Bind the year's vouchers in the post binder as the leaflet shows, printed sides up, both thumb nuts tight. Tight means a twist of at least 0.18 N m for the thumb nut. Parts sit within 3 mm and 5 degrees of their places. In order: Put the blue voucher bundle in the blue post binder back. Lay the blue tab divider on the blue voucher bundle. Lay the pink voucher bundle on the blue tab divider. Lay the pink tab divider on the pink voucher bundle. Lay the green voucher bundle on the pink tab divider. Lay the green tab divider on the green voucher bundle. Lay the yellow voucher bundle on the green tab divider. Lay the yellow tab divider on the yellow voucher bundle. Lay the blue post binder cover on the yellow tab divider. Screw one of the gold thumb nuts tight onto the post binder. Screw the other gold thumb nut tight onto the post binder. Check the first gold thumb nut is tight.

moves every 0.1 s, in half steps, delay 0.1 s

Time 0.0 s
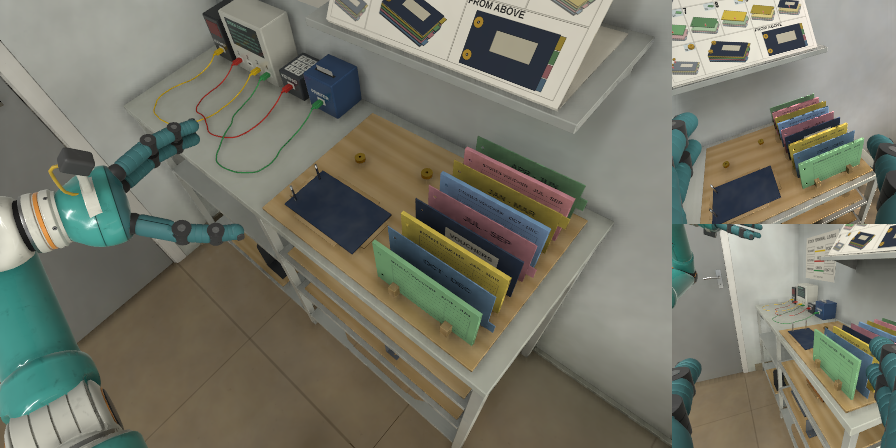C553 R512623246455511589589497546126t500425646i512574647m488574647e531647126 L447586333583530547543520412126t500575645i512426647m488426647e350614339

hold
E501490
E502465
E504437
E505419
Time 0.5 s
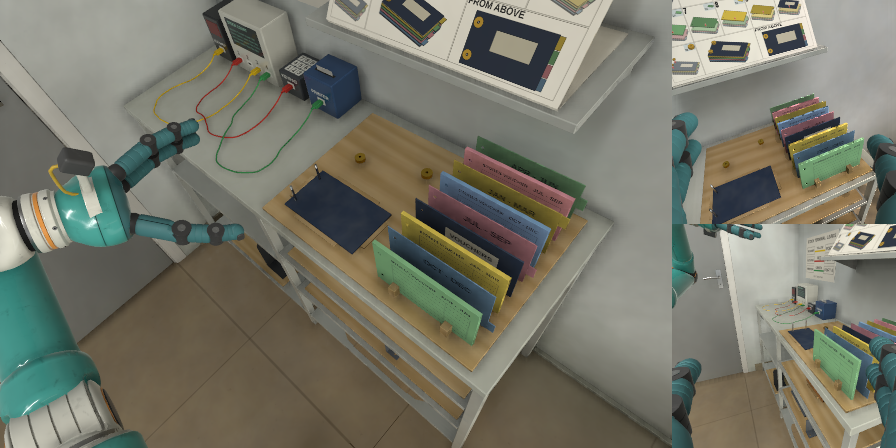C553 R512623246455511589589497546126t500425646i512574647m488574647e531647126 L447586333583530547543520412126t500575645i512426647m488426647e350614339

E505423
E504448
hold
hold
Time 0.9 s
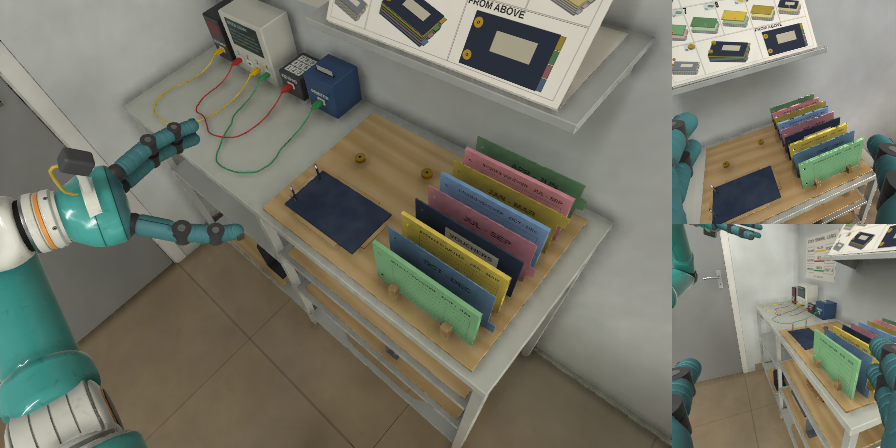C553 R512623246455511589589497546126t500425646i512574647m488574647e531647126 L447586333583530547543520412126t500575645i512426647m488426647e350614339

hold
hold
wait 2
R500498500e499480494 L500498500
R499488498e495448482 L497488499e509494508
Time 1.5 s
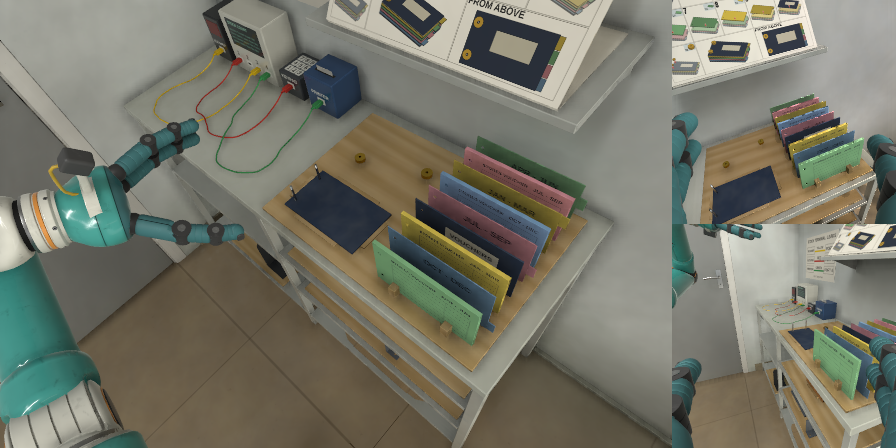C553 R512623246455511589589497546126t500425646i512574647m488574647e531647126 L447586333583530547543520412126t500575645i512426647m488426647e350614339

R499470498502500499500e499470498 L496470498502500499500e517482513
R499456498e506522527 L498454497e519468512
R500454500e510552550 L500454500e518462511
R501464502e505552557 L501462502e512466509
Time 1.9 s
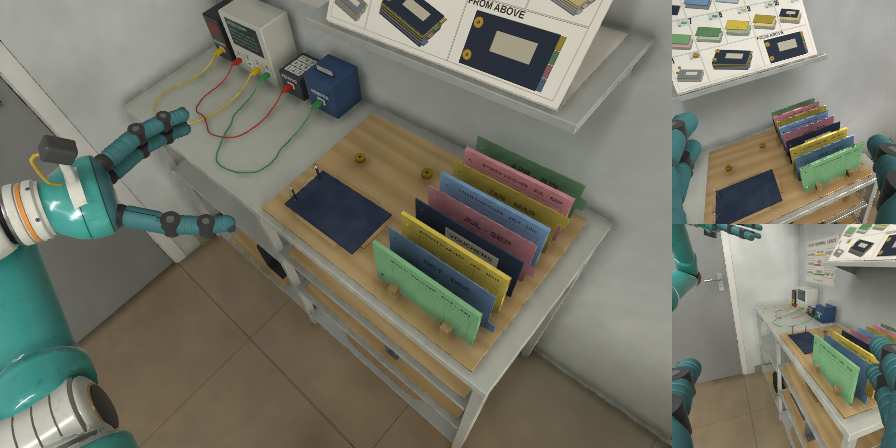C553 R512617245455510589589496546126t500425646i512574647m488574647e531644127 L446580333583529547543521412126t500575645i512426647m488426647e352610341

R501480502498500501500e498552557 L502480503e511482507
R501496502e496546546 L502498503498500501500e512498509
R501504502498500501500e500526523
hold
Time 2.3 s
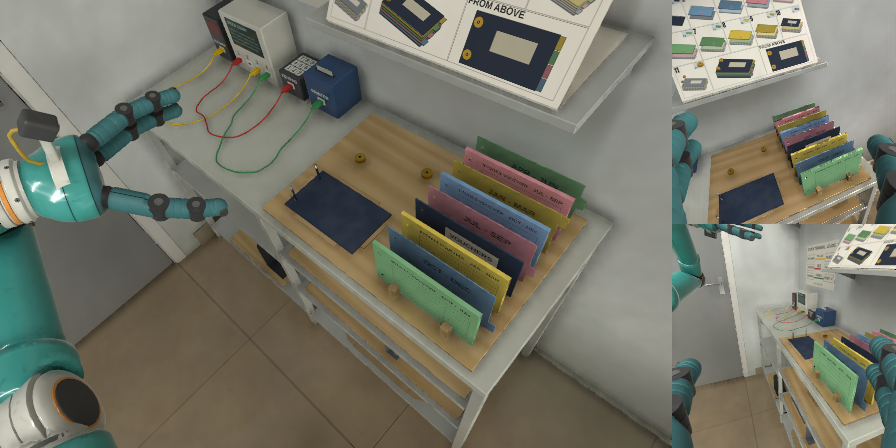C553 R512612246455511589589497546126t500425646i512574647m488574647e531655138 L446575333583530547543520412126t500575645i512426647m488426647e355606343

L500498500
hold
hold
L503502501
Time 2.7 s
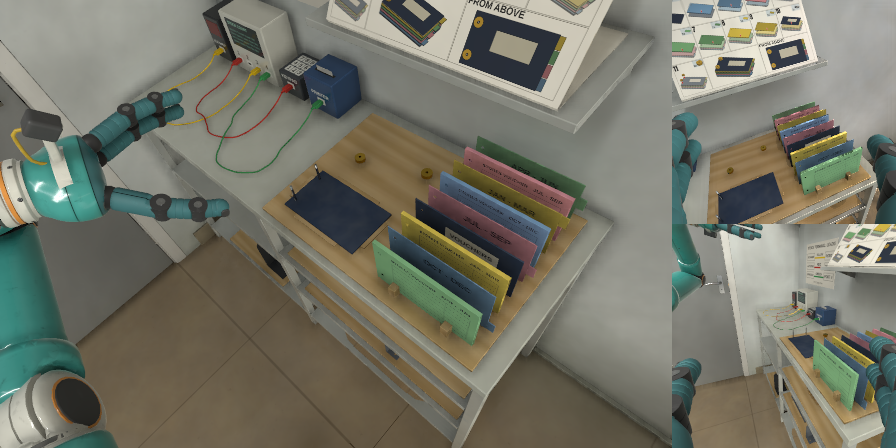C553 R512612246455511589589497546126t500425646i512574647m488574647e531656139 L447575334583530547543520412126t500575645i512426647m488426647e355606343

L504506502498500501500
L505510504498502504500e507506505
L508514507498502504500e508510507
L512518509498504504500e514514508
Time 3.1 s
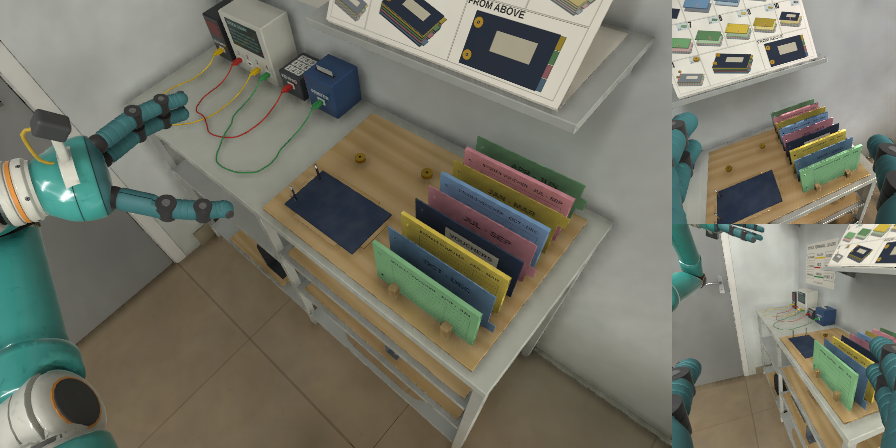C553 R512612245455511589589497546126t500425646i512574647m488574647e531656139 L447577334583532546541520411126t500575645i512426647m488426647e356607343

L514524508497504506500e518514511
L518528508496506509500e523514512
L523532508494508510500e525522516
L528534505494510510500e530520515
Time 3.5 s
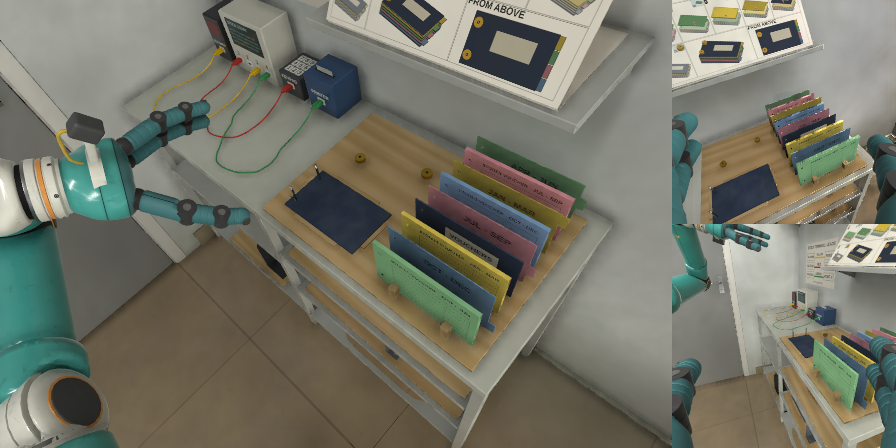C553 R512612246455511589589497546126t500425646i512574647m488574647e531656139 L451583336583538542537520409126t500575645i512426647m488426647e359610345

L533540502497512511500e534522515
L537546497496514514500e538524518
R500498500 L541544490497516515500e545518518
L545546486498518517500e550518519
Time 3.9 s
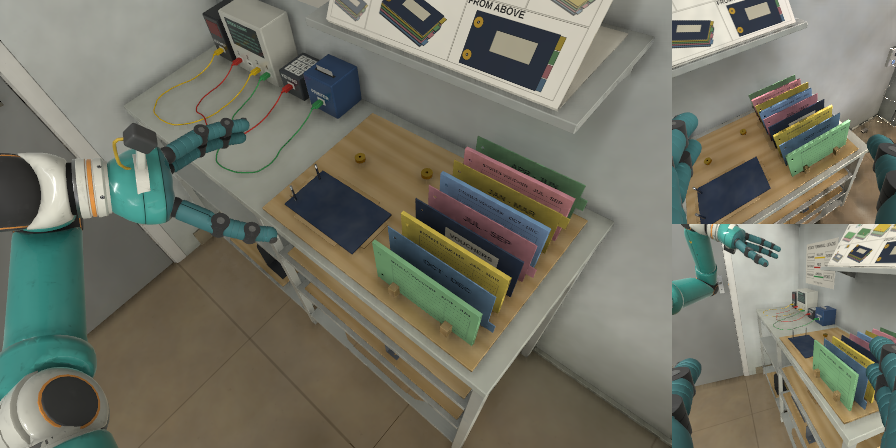C553 R512612246455511589589497546126t500425646i512574647m488574647e531656139 L459592335582547532526520405126t500575645i512426647m488426647e367615349

L548548479501520518500e555516519
L550550471502524520500e561514518
L552548466504526519500e564510514
L552548458505526520500e568506514
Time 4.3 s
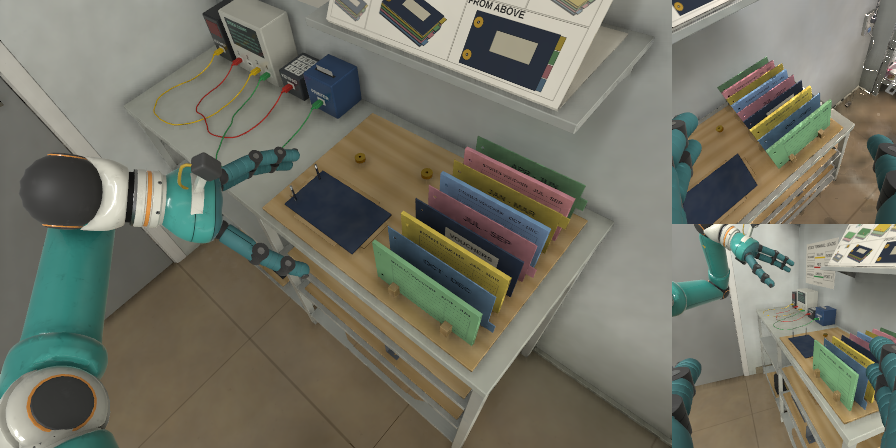C553 R512612246455511589589497546126t500425646i512574647m488574647e531656139 L469602330579558520507523403126t500575645i512426647m488426647e378619353

L551550452507528521500e569500511
L548548447510530522500e572496509
L543548443513530523500
L540548440516530523500
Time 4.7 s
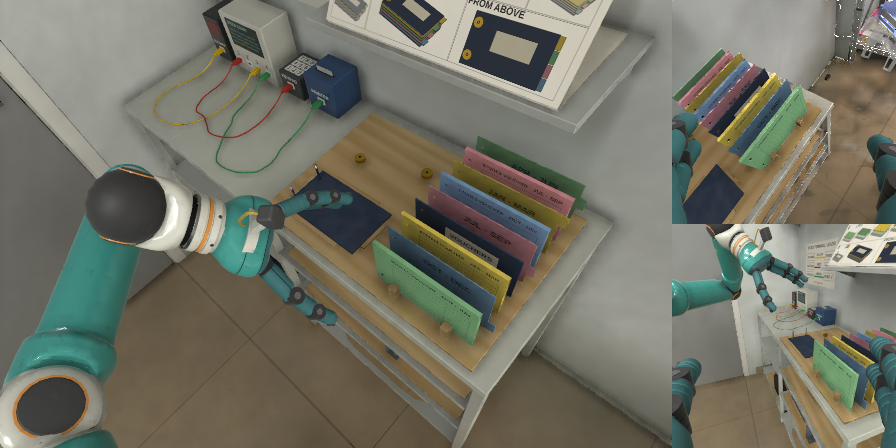C553 R512612246455511589589497546126t500425646i512574647m488574647e531656139 L480613319572569508483529406126t500575645i512426647m488426647e394619355

L535548441517532522500e571482499
L530546444519530521500e565480497
L522544446521530520500e564472491
L518542451522528522500e562474492
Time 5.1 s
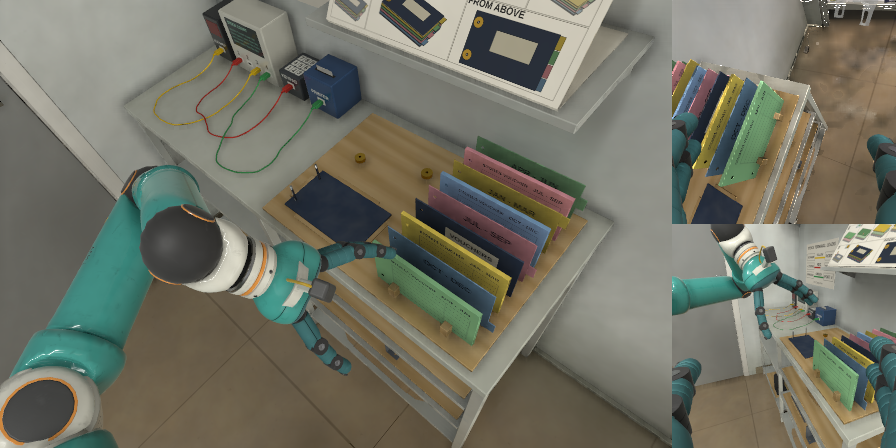C553 R512612246455511589589497546126t500425646i512574647m488574647e531656139 L487624306560580504457536417126t500575645i512426647m488426647e410615355

L514540455521526520500e558468488
L509538460523524519500e553468488
L506534466522524518500e549472486
L503530473521520516500e541474488
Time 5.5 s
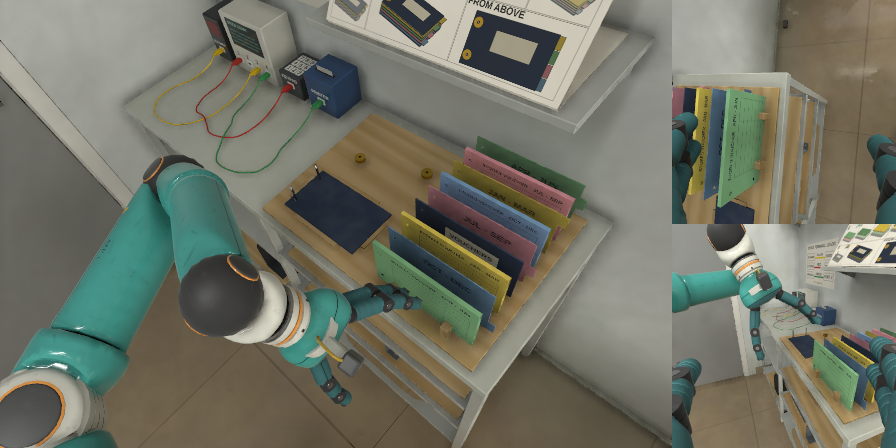C553 R512612246455511589589497546126t500425646i512574647m488574647e531656139 L489633297549587508437541435126t500575645i512426647m488426647e422609353

L500528479520518514500e536476486
L500524484519516512500e530474488
L499522487516512512500e528480489
L499516491515510510500e525480488
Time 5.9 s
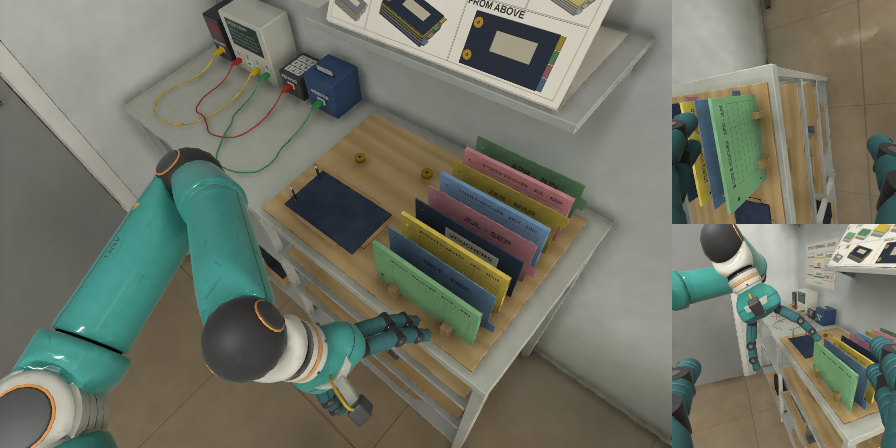C553 R512612246455511589589497546126t500425646i512574647m488574647e531656139 L489639293541590515425543450126t500575645i512426647m488426647e431603350

L497512495511508507500e516484491
L498510497507506505500e510490494
L499506498504504502500e505496497
Le502500499
